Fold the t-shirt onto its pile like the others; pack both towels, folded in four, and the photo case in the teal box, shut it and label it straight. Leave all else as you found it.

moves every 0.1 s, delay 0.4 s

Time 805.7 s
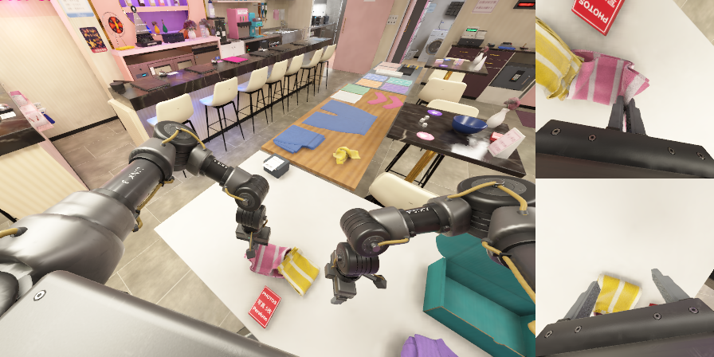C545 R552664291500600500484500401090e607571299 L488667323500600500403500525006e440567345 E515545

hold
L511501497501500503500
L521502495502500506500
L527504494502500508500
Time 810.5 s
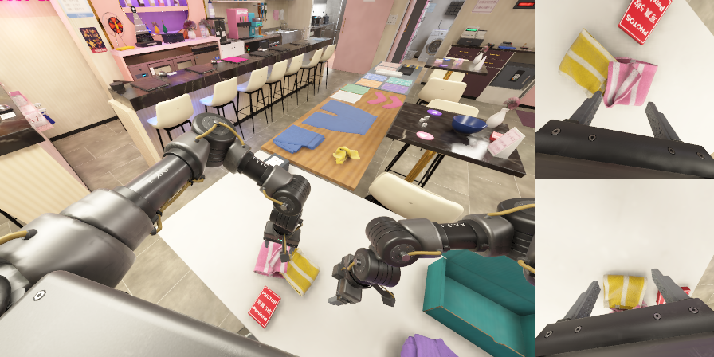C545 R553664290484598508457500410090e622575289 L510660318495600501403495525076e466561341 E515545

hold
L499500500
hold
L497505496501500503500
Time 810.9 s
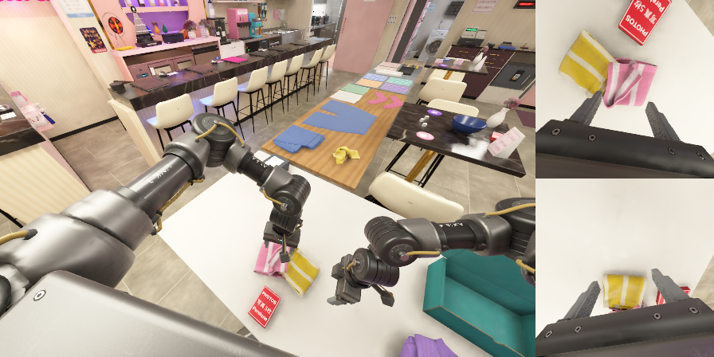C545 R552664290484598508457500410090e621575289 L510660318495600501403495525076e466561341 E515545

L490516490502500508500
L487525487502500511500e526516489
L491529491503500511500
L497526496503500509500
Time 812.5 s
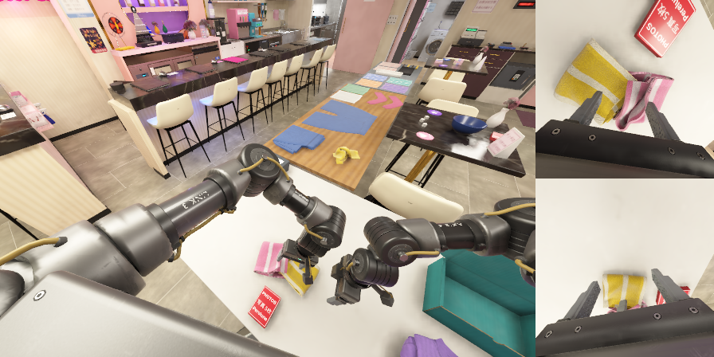C545 R552664290484598508457500410090e621575289 L521674311476597506406475524076e491572327 E515545

L498483500
hold
L501499500
hold
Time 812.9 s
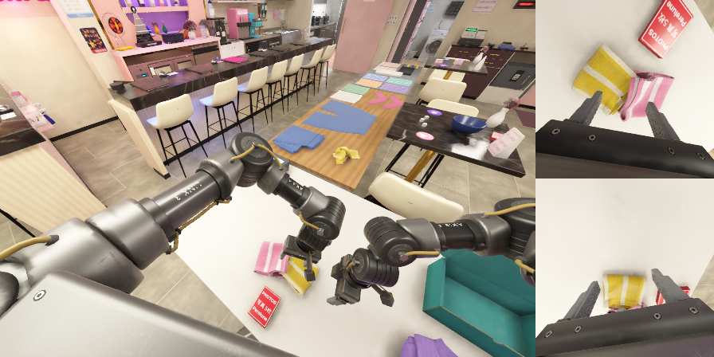C545 R553664290484598508457500410090e621575289 L523665310487599504404486524076e488567331 E515545

L500500500
hold
L497501501499497499503
L492501505499490498500
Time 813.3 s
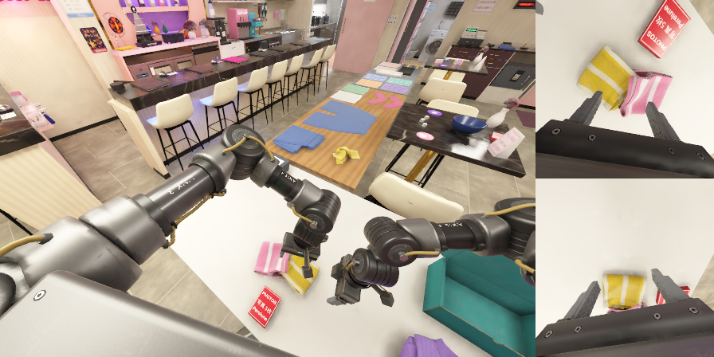C545 R552664290484598508457500410090e621575289 L523662310490599503404489525076e483564334 E515545

R499500501 L488502508500484497504e480501510
R498500502500501500500 L486502509500481497500
R497500503500502500500 L487502509499482497500
R497500503499502500500 L488502508499482498500
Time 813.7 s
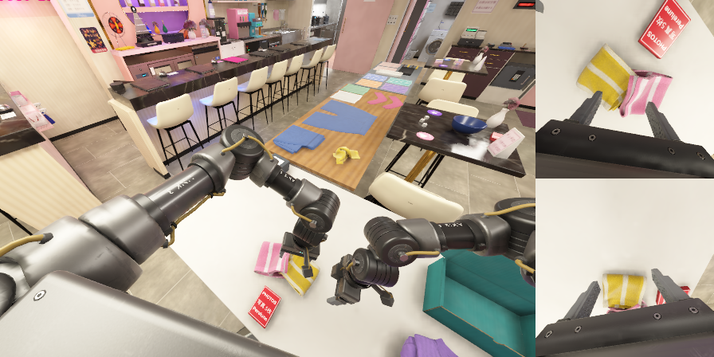C545 R553664290484598508457500410090e621575289 L522662311490600502403490522077e483564334 E515545

R497500503499502500500 L488502508499481498505
R496500504499502500500 L489502507499481498500
R495500504500502501503 L489501508499482498500
R495501505500502501500 L489501507498482498500
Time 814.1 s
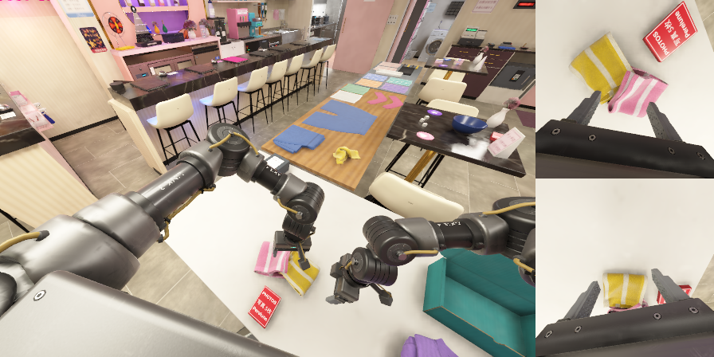C545 R552664291484598508456500410090e621575289 L517663314494600499400494497080e474565338 E515545

R495501505499503500500 L490502507498482498504
R495501505499503500500 L491502506498482498500
R494500505499503501500 L491502505498482498500
R494501506499503501500 L491502505498481498500
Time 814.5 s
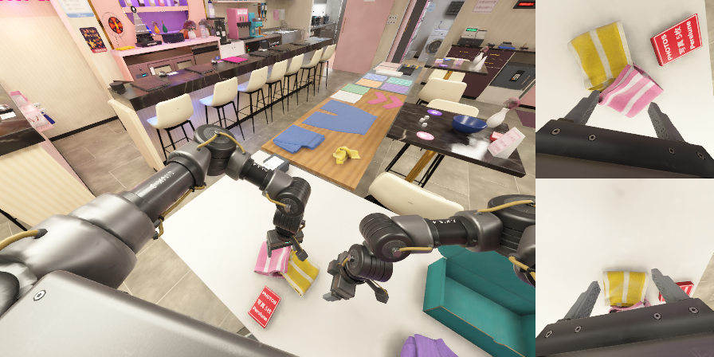C545 R550664293484598507454499411090e619575291 L512663317497600497404496472085e466567341 E515545

R493501507499503501500 L492502505498481499504
R492501507499504500503e492497507 L492502505498482499500
R492501508498505500504 L492501505497482499500
R491501510498505501500 L493501504497482499500
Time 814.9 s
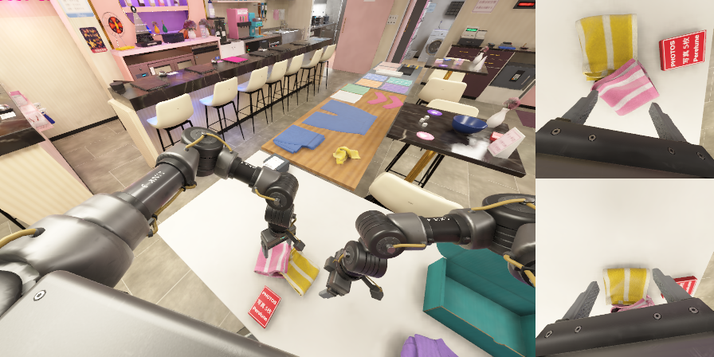C545 R548665295483598507450497414093e617575292 L509664320501600493414498448089e457570343 E515545

R490501511498505501500 L493502504497482499505
R489501511498506501500 L494502504497482499500e484502501
R488501512498506501503 L494502504497482499500
R487501512498506501500 L494501504496482499500
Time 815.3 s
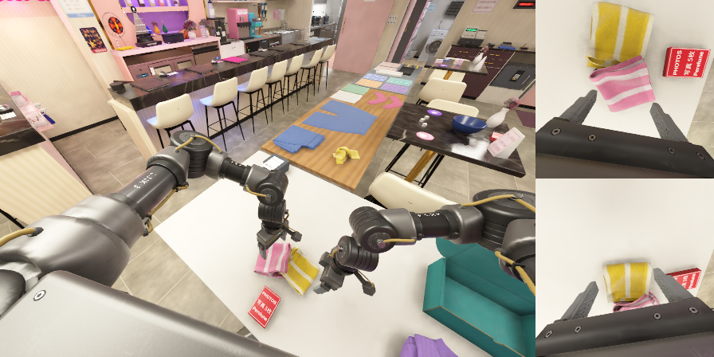C545 R545665298483598505445495417097e614575294 L505665322505599491431497428093e449572343 E515545

R487501513498507501500 L495502502496482499504
R487502513498507501500 L495501503496481500500
R489502512498506501500 L496501502497485500500
L498501501498492500500
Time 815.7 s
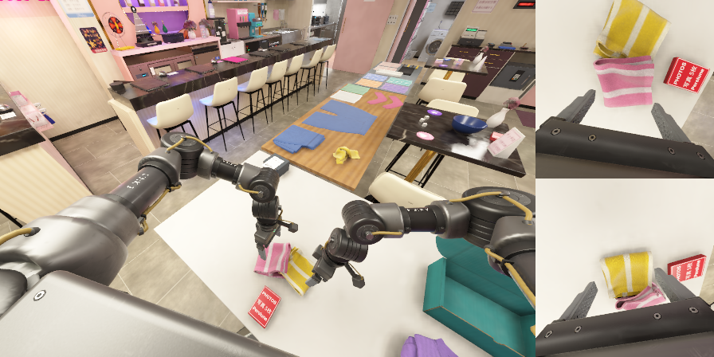C545 R540666303482598504439492421100e610575296 L503666324509599488451494413098e443574344 E515545

R498500501500501500503
hold
hold
hold
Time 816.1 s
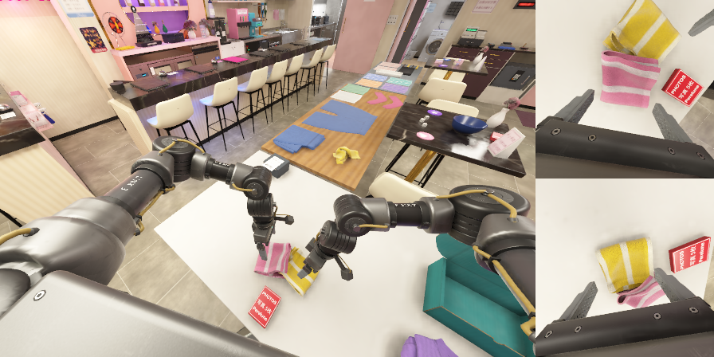C545 R536666308481598503432489428100e606576298 L501666325512598486472490405102e437576343 E515545

hold
hold
hold
hold
R501500500 L501499500
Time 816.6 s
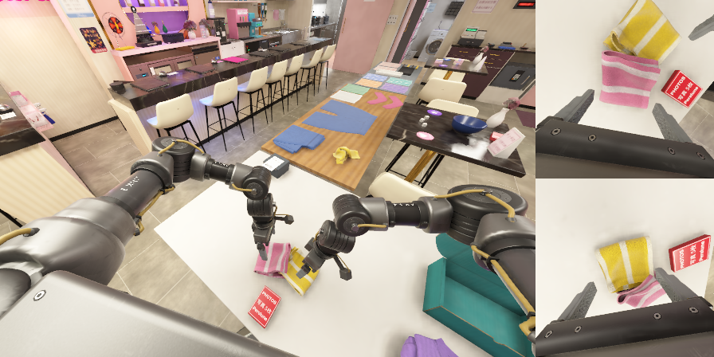C545 R535666308481598503432489428103e605577299 L501667325512598485472489405102e437576343 E515545

R502500500
hold
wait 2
R499516503 L503517499
R499532505 L505533499500500500503
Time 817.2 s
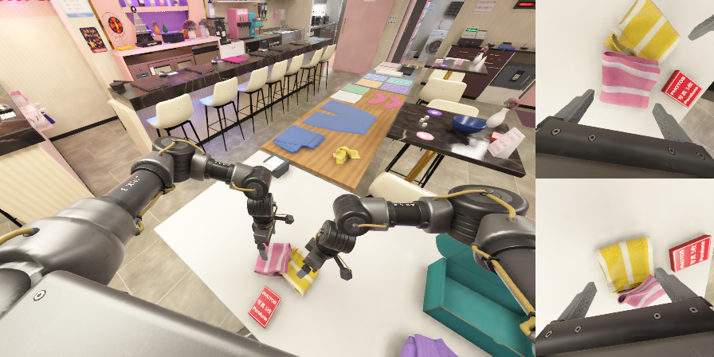C545 R536666308481598503432489428103e605577299 L502666325512598485472489405102e437576343 E515545

R499539505e493525495 L505539499
R500533505e494519496 L505532501
R500525503 L503525500
R499518500 L501519499
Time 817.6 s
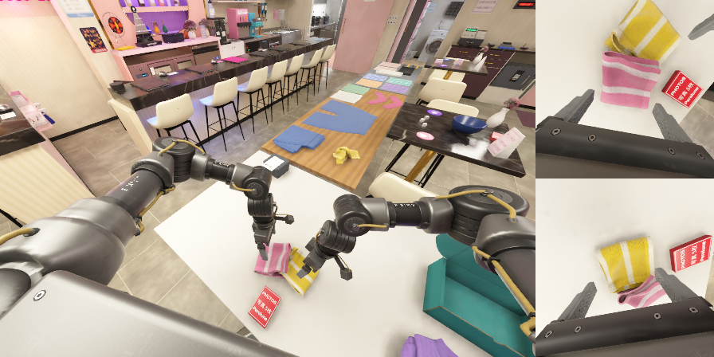C545 R536668308481598503432489428103e605578299 L502668325512598486472489404102e438577343 E515545

R499514499 L500514500
R500512500 L499512500
R500509500 L500508500
R500506500500500500489 L500506500500500500487
